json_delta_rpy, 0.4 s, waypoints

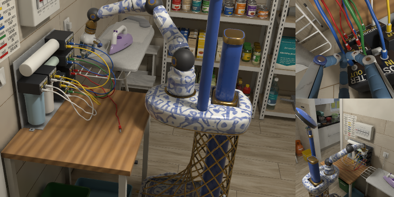R 630 -186 223, 26 -1 -97, 81 55 21, 0, tips 0 -8 145, 9 5 146, -6 0 144. Base. Camera -54 1747 1075, 14 -87 -48, -98 -18 4

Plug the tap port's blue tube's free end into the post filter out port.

{"arm": {"position": {"x": 12.2, "y": 0.2, "z": 0.0}, "rotation": {"roll": -0.1, "pitch": -0.1, "yaw": 0.0}, "grip": 0.09, "thumb": {"thumb_x": 0.0, "thumb_y": 13.8, "thumb_z": -8.9}, "index": {"index_x": -21.0, "index_y": -12.3, "index_z": -16.0}, "middle": {"middle_x": 18.0, "middle_y": -7.3, "middle_z": -13.1}}, "base": {"forward": -0.1, "left": -0.1, "turn_left": 0.0}}
